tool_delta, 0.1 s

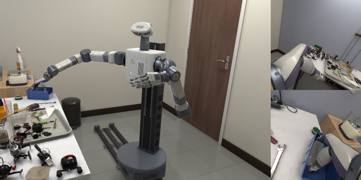R -785 613 1807, -6 98 -17, -100 -5 5, 96, tips 9 -10 122, 22 108 123, 3 105 122, -14 105 120, -30 108 100. L 16 325 1227, -89 41 18, 32 29 90, 96, tips 15 12 123, 21 -106 124, 4 -106 125, -13 -107 122, -28 -104 102. Base. Camera 671, 1 29 96, 100 -4 0

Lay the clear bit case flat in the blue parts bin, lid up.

R500499513500500500492t497508501i500500500m501494501r501492502l500501499 L500500500 B500500500
